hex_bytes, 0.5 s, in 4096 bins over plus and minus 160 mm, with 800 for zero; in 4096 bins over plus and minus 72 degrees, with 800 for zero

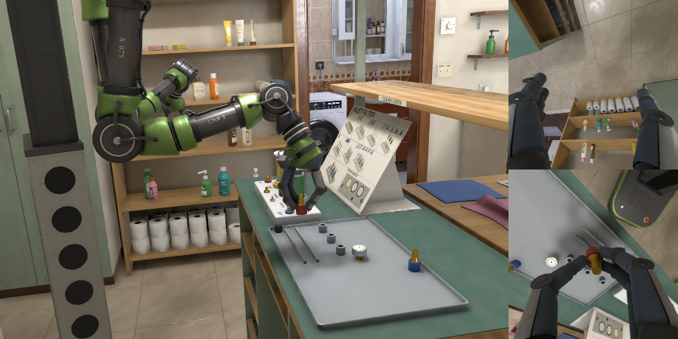R 91 347 968, -4 100 2, -83 -4 56, 14, tips 0 -16 144, 12 16 147, -12 14 146. L -299 294 1683, 10 98 17, -98 7 19, 126, tips 0 75 145, 12 -74 147, -12 -74 147. Base. Camera 1345, -1 26 97, 100 5 0

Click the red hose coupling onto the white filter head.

38ABAA68780780B741FFF800800800800800800800800800800800800800800800000800800800800800800800800800800800800
